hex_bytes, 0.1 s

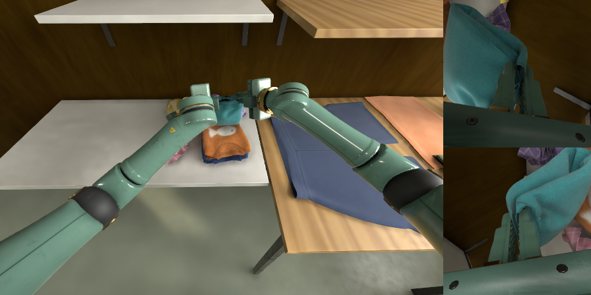R 62 325 520, -49 41 77, 12 91 -40, 7. L -52 326 506, 0 41 91, -10 -91 41, 7. Base. Head 0 48. Camera 1269, 0 74 67, 100 0 0

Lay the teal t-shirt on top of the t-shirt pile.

7F28497D57DD801806EE47FA7BD7D48228077F7EF6800800800800800
